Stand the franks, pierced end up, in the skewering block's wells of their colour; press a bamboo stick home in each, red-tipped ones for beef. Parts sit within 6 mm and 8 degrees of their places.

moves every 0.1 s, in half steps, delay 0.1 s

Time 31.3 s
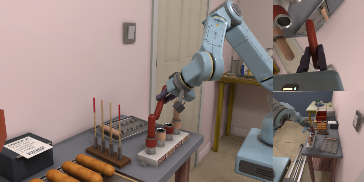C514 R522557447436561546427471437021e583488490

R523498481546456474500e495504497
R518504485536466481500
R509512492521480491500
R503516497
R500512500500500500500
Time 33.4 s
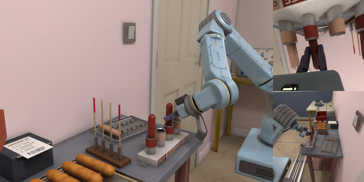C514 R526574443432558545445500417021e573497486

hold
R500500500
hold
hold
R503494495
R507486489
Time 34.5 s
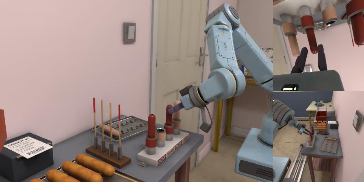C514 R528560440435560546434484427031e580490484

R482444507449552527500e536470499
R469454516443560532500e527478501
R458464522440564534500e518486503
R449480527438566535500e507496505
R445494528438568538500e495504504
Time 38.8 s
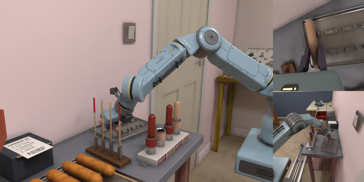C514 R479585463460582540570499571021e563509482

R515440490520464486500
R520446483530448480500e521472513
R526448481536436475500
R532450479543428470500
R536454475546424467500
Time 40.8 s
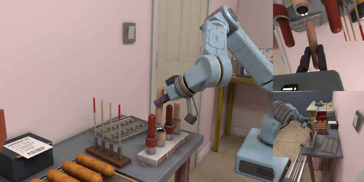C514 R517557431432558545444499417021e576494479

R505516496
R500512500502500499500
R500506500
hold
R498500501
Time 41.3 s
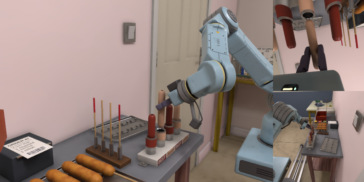C514 R518559431433558545445501417021e575495479

hold
hold
R500506500498500501500
R500512500500500503500
R500520500
R502528499e486516499
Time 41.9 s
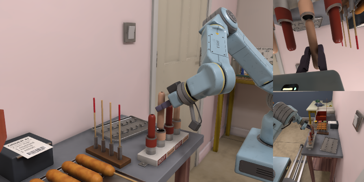C514 R517561431432557545445500417021e574496478

R502540499
R500550500
R500546500
R500534500
R500520500
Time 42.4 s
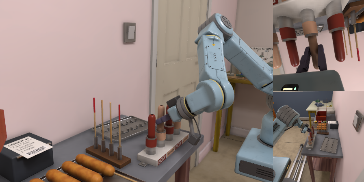C514 R518572431432557545445500417021e570501476

R500512500500500500510
R500506500
hold
hold
hold
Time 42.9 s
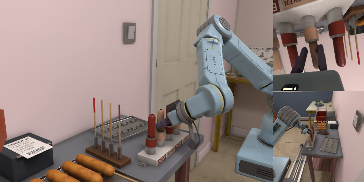C514 R518574431432557545445500417031e569502476

hold
hold
hold
hold
R503494495e498502501
R507486489
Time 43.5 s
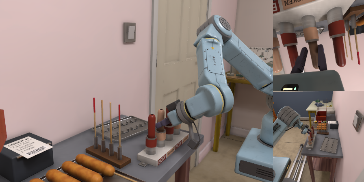C514 R518573431432557545445500417031e569502476

R511472485
R516460484498500501489
R520456483487508506500
R521458485471518511500
R516462484459526516500e528470503
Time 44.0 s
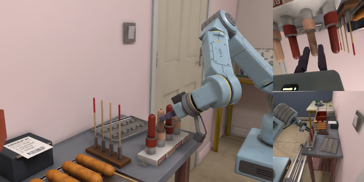C514 R522565427432558544441493419020e575495474

R506466485450534521500e522476505
R493470485441540523500e519480507
R486470486434542524500e519482510
R480474485430546522500e515486511
R474476485427552522500e510490509
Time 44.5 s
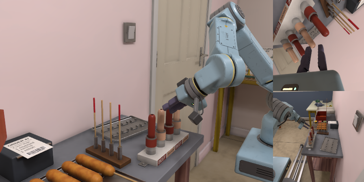C514 R521556423434566534426446461020e581490476

R467478486424556519500e506494508
R463480487425558516500e502498509
R461482488426560514500e499500506
R460484486428562510500e497504503
R460486486430564506500e493506501
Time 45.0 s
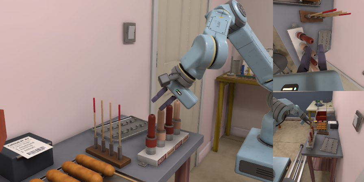C514 R512550419438576520438437546020e581489477

R459488488433562504500e490508498
R458490490440560503500e488510495
R462494492448556499500e486514493
R465496492453552497500e485516492
R468498493461546496500
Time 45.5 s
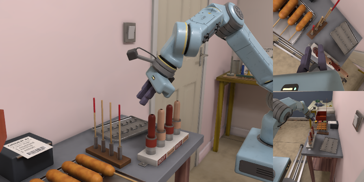C514 R501548416445583508482479596020e578493476

R472502495469536497500
R475506498477528498500
R483510498487516500500
R490514498
R494510499500500500500
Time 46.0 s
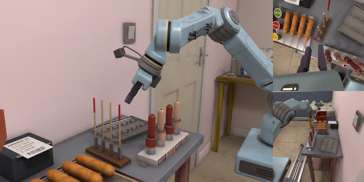C514 R494550415449586503508501600020e574496474

R496504501
hold
hold
hold
R493514501
R484528503
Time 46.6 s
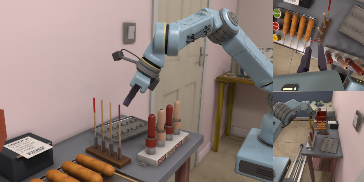C514 R494550415449586503508501600020e573497474

R477536501
R479536499
R482530497
R486522496500500500494
R494512492
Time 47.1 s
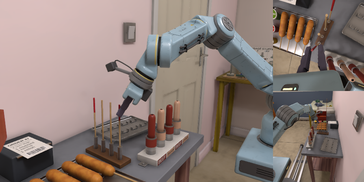C514 R488559414449586504508501600019e569502472

R498506491
hold
hold
R500498500500500500486
hold
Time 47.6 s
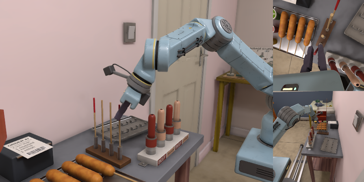C514 R488560413449586504508501600012e568503471

hold
hold
hold
hold
R500492500
R500482500
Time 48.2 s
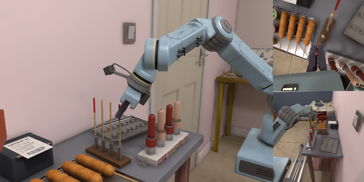C514 R488560413449586504508501600003e569503471

R500468500
R500458500
R500444500
R503432503
R513432513e516478510
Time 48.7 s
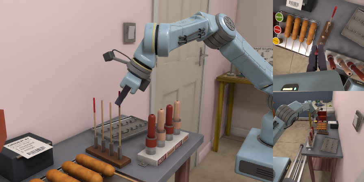C514 R488547414449586503508501600003e571500470

R525438521
R538446533500502500500
R550452539
R557456546500504500500
R562462550
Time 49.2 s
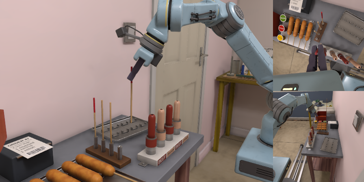C514 R501531424449586504510501600003e583488479

R566466552
R566470554502502499500
R566476554502504499500e575458537
R563480551
R559484550499504498500
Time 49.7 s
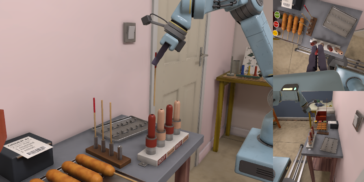C514 R517524437449586506511500599003e603475489

R553488542
R542494535
R532498526
R518502516500502500500
R505506506
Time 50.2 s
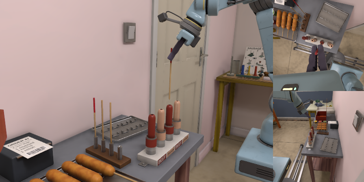C514 R527523445449586506513501599003e619469490

R498506501
hold
hold
R500510500
R499518498
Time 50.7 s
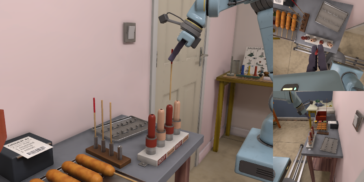C514 R527525445449586506513501599003e619469490

R499522498
R500524500
R501532502
R500542500
R500550500
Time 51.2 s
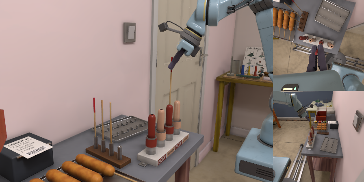C514 R527534445449586506513501599003e616470490

R500558500
R502560499
R502556499
R500546500e475510508
R498534501e481508508
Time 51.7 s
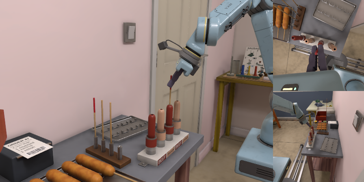C514 R527547445449586506514501599003e611472491

R498522501
R500514500
hold
R497514503
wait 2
R500504500
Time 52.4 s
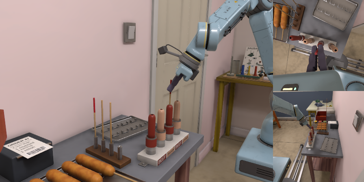C514 R527548445448585506513501599003e610472491

R502494499
R502490499
R500488500
hold
R500496500
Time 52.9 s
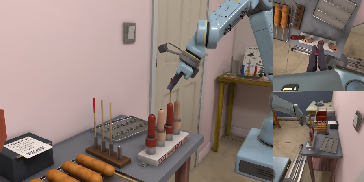C514 R527547445449586506514501599003e611472491

hold
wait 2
R500506500
R500512500500500500514
R500510500
R500504500
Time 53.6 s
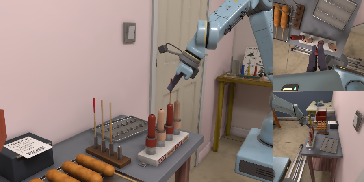C514 R527548445449586506514501599007e610472491

R500502500
hold
hold
hold
R508496504
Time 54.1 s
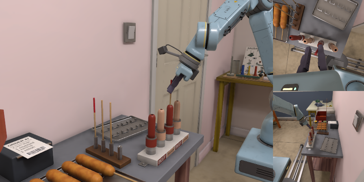C514 R527548445449586506514501599020e610472491

R516488507
R524476506
R525466502
R523462494
R514462486
